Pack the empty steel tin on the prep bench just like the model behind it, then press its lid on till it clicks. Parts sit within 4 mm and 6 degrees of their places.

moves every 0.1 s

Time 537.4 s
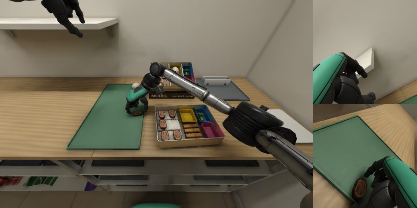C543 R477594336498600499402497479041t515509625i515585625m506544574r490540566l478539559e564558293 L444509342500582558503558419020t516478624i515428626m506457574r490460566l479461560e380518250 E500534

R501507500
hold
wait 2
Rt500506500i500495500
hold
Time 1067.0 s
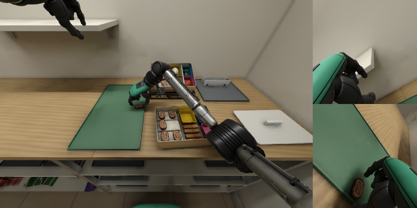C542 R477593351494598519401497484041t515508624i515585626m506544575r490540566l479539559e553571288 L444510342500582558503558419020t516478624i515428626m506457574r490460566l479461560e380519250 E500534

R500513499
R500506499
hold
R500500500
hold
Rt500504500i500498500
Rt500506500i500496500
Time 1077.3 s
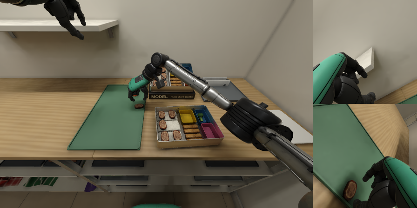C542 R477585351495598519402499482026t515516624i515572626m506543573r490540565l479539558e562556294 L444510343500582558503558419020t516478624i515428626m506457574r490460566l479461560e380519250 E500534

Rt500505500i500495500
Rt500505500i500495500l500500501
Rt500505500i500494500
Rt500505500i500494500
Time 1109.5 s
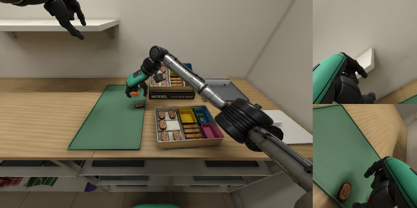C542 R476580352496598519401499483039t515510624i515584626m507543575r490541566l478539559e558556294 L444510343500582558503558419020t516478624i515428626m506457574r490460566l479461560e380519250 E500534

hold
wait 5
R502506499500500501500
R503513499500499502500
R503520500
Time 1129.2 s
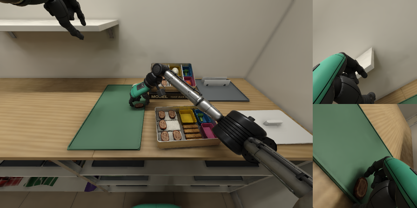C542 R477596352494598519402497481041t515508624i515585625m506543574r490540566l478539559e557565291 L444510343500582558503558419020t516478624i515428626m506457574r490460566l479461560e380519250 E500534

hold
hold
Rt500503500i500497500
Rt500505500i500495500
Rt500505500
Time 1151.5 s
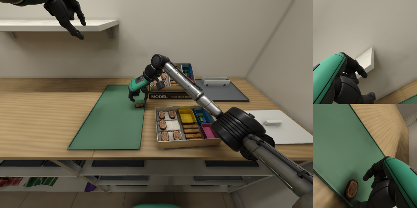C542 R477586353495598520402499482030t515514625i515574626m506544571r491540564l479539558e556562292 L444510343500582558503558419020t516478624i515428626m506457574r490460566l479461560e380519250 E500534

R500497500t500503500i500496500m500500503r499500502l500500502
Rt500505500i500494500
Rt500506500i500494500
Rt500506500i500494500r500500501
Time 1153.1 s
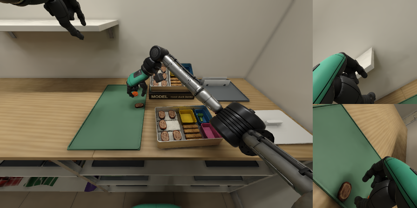C542 R476580353496598520401499483025t515519624i516575625m506544574r490540566l479539560e554559293 L444510343500582558503558419020t516478624i515428626m506457574r490460566l479461560e380519250 E500534

hold
hold
hold
hold
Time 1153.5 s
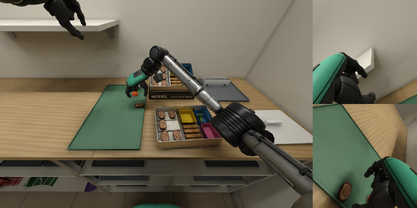C542 R476580353496598520401499483041t515508624i515585625m506544574r490540566l479539560e554559293 L444510343500582558503558419020t516478624i515428626m506457574r490460566l479461560e380519250 E500534

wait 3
R502506500500499501500
R504512500
R504519500499499501500
R502523500
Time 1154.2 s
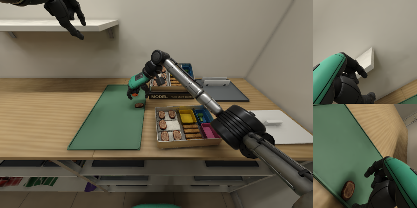C542 R477584353494598519402498482041t515508624i515585625m506544574r490540566l479539560e555562292 L444510343500582558503558419020t516478624i515428626m506457574r490460566l479461560e380519250 E500534

R501526500
R500524500
R500519500
R500513499
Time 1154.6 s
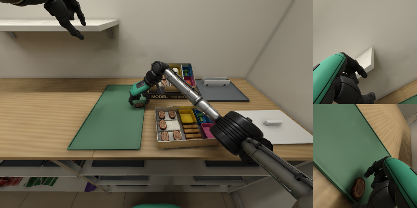C542 R477594353494598519402498482041t515508624i515585625m506544574r490540566l479539560e556566290 L444510343500582558503558419020t516478624i515428626m506457574r490460566l479461560e380519250 E500534

R500507499
hold
hold
Rt500507500i500495500
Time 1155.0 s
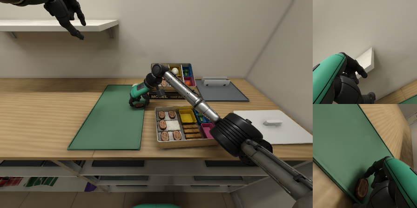C542 R477596353494598519402497482041t515508624i515585625m506544574r490540566l479539560e556567290 L444510343500582558503558419020t516478624i515428626m506457574r490460566l479461560e380519250 E500534

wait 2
Rt500504500i501495500
Rt500499500i501495500
Ri501495500
Rt500498500i500495500
Ri500495500
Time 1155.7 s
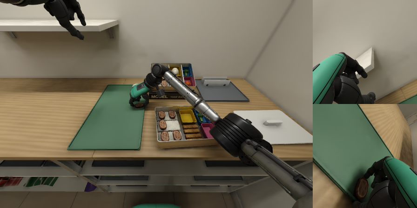C542 R477596353494598519402497482035t515512624i514580625m506544574r490540566l479539560e556567290 L444510343500582558503558419020t516478624i515428626m506457574r490460566l479461560e380519250 E500534

hold
Ri501495500
Ri501495500
hold
Ri501495500
hold
hold
Rt500501500i500499500
Rt500503500i500497500m500500499r500500499l500500499
Rm500500498r500500498l500500498
Ri501497500
Rm500500498
Rr500501499
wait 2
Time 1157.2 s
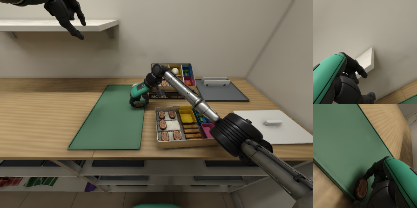C542 R477596353494598519402497482033t515513624i515579626m506544572r490541563l479539558e556567290 L444510343500582558503558419020t516478624i515428626m506457574r490460566l479461560e380519250 E500534

R501495500
R501488500
R500478501501500499500
R500472500t500502500i500497500
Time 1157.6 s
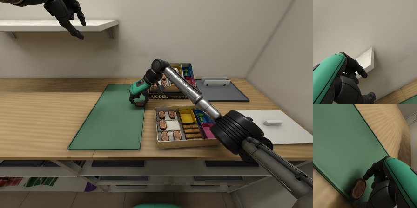C542 R477590353495598519402498482031t515514624i515577626m506544572r490541563l479539558e556565291 L444510343500582558503558419020t516478624i515428626m506457574r490460566l479461560e380519250 E500534

R500475499500500499500i500497500
R500487499t500502500
Rt500503500i500497500m500500503r500499503l500500502
Rt500504500i500495500
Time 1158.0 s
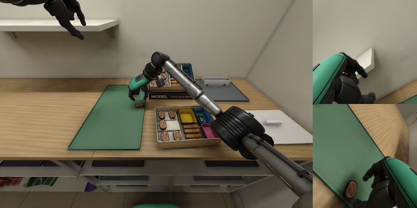C542 R477585353496598519402499482026t515517624i515573626m506543573r490540565l478539559e555562292 L444510343500582558503558419020t516478624i515428626m506457574r490460566l479461560e380519250 E500534

Rt500504500i500495500r500500502
Rt500504500i500494500
Rt500504500i500494500
Rt500504500i500494500
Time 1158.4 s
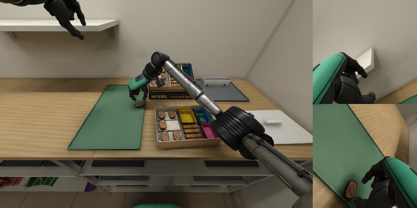C542 R477585353496598519402499482018t515522624i516566626m506544574r490540566l478539560e555562292 L444510343500582558503558419020t516478624i515428626m506457574r490460566l479461560e380519250 E500534

R500499500t500504500i500494500
R500496500t500504500i500494500
R500492500t499504500i500494500
R500488499t499504500i500494500
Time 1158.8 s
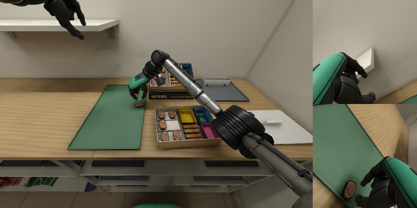C542 R477583353495598519402499482010t515527624i516559626m506544574r490540566l478539560e555561292 L444510343500582558503558419020t516478624i515428626m506457574r490460566l479461560e380519250 E500534

R500486499t500502500i500502500
R498490500t500495500i499513499
R496496502t500488500i499519499
Rt500484500i499521500
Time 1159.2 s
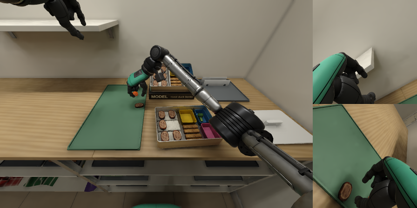C542 R476580353495598519402499482023t515520624i515572625m506544575r490540566l478539560e554559293 L444510343500582558503558419020t516478624i515428626m506457574r490460566l479461560e380519250 E500534

Rt500485500i500516500
Ri500510500
hold
hold
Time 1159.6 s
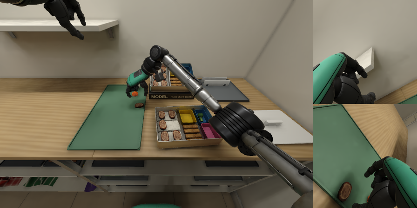C542 R476580353495598519402499482041t515508624i515585625m506544575r490540566l478539560e554559293 L444510343500582558503558419020t516478624i515428626m506457574r490460566l479461560e380519250 E500534

hold
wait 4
R502506499501500501500
R503513499
R503519499500501501500
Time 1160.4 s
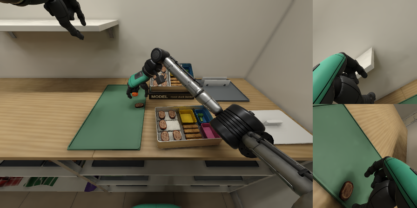C542 R477583353495598520402498482042t515508624i515585625m506544575r490540566l478539560e555561292 L444510343500582558503558419020t516478624i515428626m506457574r490460566l479461560e380519250 E500534

R501522500
R500525500
R500525500
R500520500
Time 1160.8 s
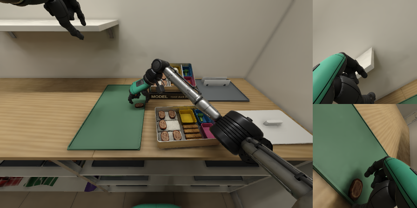C542 R477592353494598519401498483042t515508624i515585625m506544575r490540566l478539560e556566290 L444510343500582558503558419020t516478624i515428626m506457574r490460566l479461560e380519250 E500534

R501513500
R500506500
hold
hold
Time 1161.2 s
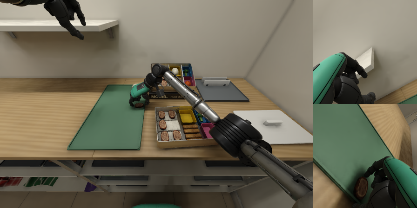C542 R477596353494598520401498483041t515508624i515585625m506544575r490540566l478539560e556567290 L444510343500582558503558419020t516478624i515428626m506457574r490460566l479461560e380519250 E500534

hold
Rt500506500i500495500
hold
Ri500495500
Rt500504500i500495500
Rt500498500i500495500
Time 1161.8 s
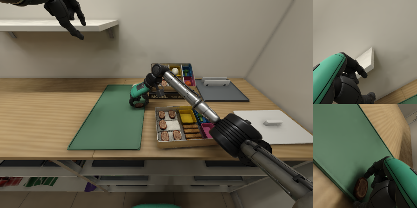C542 R477596353494598519401497483035t515513624i514582625m506544575r490540566l478539560e556567290 L444510343500582558503558419020t516478624i515428626m506457574r490460566l479461560e380519250 E500534

Ri500495500
Ri501495500
Ri501495500
Ri501495500
Ri500495500
Rt500501500i500499500
Rt501503500i501498500m500500499r500500499l501500499
Ri501497500m500500498r500500498l501500498
Rm500500497
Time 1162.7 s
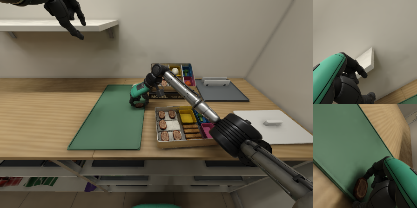C542 R477596353494598519401497483034t515513624i515579626m506544573r490540564l479539558e556567290 L444510343500582558503558419020t516478624i515428626m506457574r490460566l479461560e380519250 E500534

hold
Rr500500499
hold
Rt500502500
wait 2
R501495499t500501500
R501488499
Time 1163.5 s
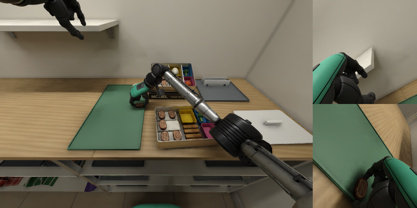C542 R477595353494598519401498483032t515514624i515578626m506544572r490540564l479539558e556567290 L444510343500582558503558419020t516478624i515428626m506457574r490460566l479461560e380519250 E500534

R500478500500500499500t500501500
R500472500t500502500i500496500
R499475500500500499500
R500487500t500502500i500497500
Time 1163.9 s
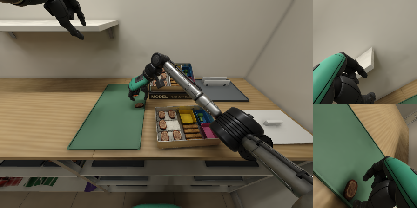C542 R477585353496598520401499483029t515515624i515574626m506544571r490540564l479539558e555563292 L444510343500581558503558419020t516478624i515428626m506457574r490460566l479461560e380519250 E500534

R500497500t500503500i500496500m500500503r500500502l500500502
Rt500505500i500494500
Ri500494500r500500502
Rt500505500i500494500
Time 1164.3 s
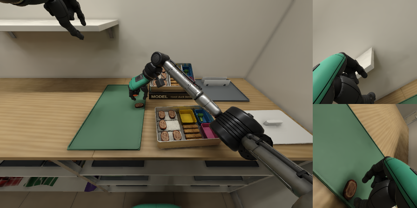C542 R477585353496598519401499483021t516520625i515568626m506544574r490540566l479539560e555562292 L444510343500582558503558419020t516478624i515428626m506457574r490460566l479461560e380519250 E500534

Rt500505500i500494500
Rt499505500i500494500
R500499500t499505500i500494500
R500496500t499505500i500494500
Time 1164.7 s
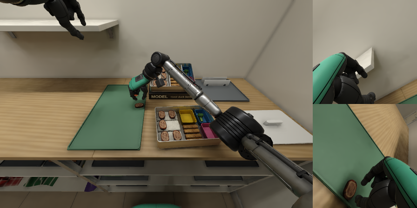C542 R477585353496598519401499483012t515526625i515561626m506544574r490540566l479539560e555562292 L444510343500582558503558419020t516478624i515428626m506457574r490460566l479461560e380519250 E500534

R500493500t500505500i501494500
R500489500t500505500i501493500
R500486499t500503500i500499500
R499489499t500496500i499512499
